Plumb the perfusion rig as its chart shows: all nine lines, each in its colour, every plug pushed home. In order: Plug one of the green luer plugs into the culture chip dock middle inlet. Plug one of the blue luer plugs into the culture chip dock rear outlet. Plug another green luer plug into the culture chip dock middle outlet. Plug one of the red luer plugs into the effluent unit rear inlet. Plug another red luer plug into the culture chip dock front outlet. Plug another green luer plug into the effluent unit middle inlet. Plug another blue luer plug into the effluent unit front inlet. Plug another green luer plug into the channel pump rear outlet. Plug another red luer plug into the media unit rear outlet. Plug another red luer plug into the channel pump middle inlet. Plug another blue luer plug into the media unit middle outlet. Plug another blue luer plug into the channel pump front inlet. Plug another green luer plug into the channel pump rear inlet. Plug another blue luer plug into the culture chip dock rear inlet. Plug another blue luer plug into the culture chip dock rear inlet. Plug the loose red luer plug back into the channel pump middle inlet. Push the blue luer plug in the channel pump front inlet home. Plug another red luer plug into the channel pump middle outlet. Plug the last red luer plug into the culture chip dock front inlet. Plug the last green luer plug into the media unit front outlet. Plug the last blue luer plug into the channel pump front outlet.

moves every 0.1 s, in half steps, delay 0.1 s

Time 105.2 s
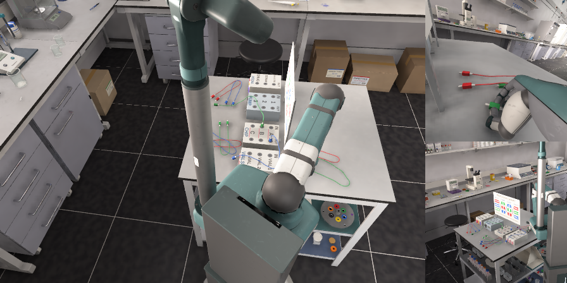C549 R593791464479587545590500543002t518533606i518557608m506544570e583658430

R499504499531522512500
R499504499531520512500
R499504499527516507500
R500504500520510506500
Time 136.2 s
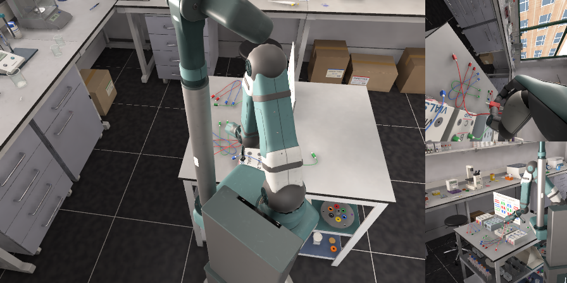C549 R522740467537577552423494564002t518534607i518557608m507546562e529611412

R598566494510522496500
R599564493510522496500
R599562496509522494500
R595562503510522493500
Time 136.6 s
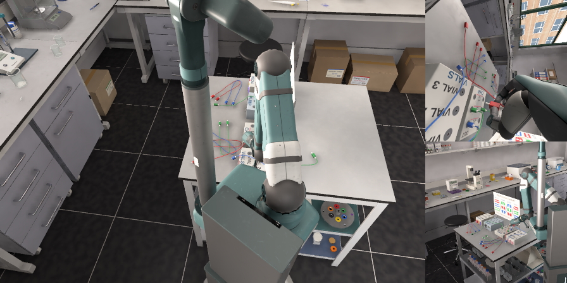C549 R540752466546573551432492573002t518534607i518557608m507546562e535623425

R579562507509518494500
R559562506506512494500
R535550505504506496500
R517534500
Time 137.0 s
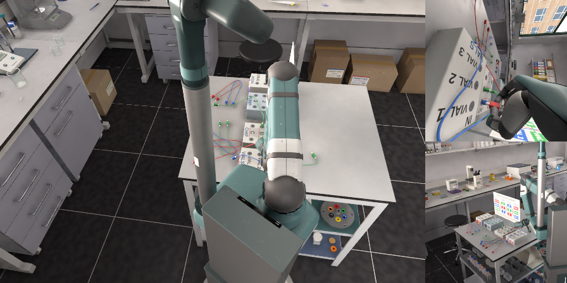C549 R555765467554568549441490580002t518534607i518557608m507546562e547642436

R506516500
R501504499500500500500
hold
hold
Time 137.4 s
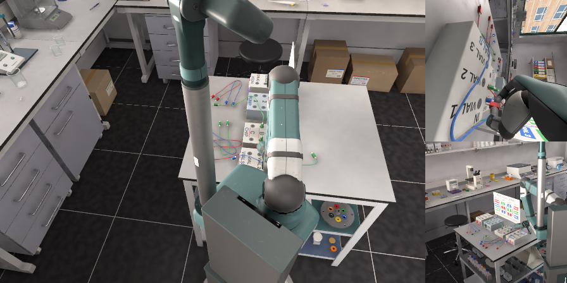C549 R555767467555568549441490580002t518534607i518557608m507546562e548645437

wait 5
R501504501499500499500
R503512503496498496500
R503516503494498497500
R503516503494498497500
